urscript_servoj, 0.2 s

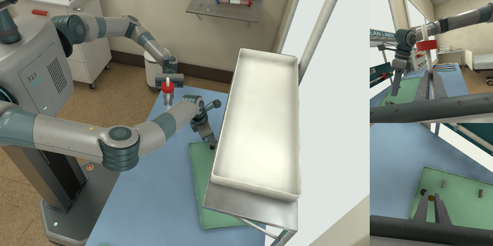R joints 88 1 -106 75 -107 59 -128, 713 142 936, 35 19 -92, 49 -87 0, 17. L joints 13 67 -34 115 -20 38 -102, 495 205 1048, 27 -96 0, -96 -27 1, 11. Torso joints 772. Base. Camera 770 -570 1845, -16 64 -75, 96 27 2
servoj([1.5374, 0.0118, -1.8415, 1.3011, -1.8647, 1.0246, -2.2310]) # right
rq_move(222) # right
servoj([0.2191, 1.1619, -0.5983, 2.0049, -0.3467, 0.6671, -1.7797]) # left
rq_move(234) # left
set_torso([0.772])
set_base([0.000, 0.000, 0.0000])

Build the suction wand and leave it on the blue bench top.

servoj([1.5254, -0.0589, -1.8327, 1.2154, -1.8539, 1.0242, -2.2526]) # right
rq_move(254) # right
servoj([0.2216, 1.1625, -0.6007, 2.0067, -0.3491, 0.6643, -1.7768]) # left
rq_move(254) # left
set_base([0.000, 0.000, -0.0003])
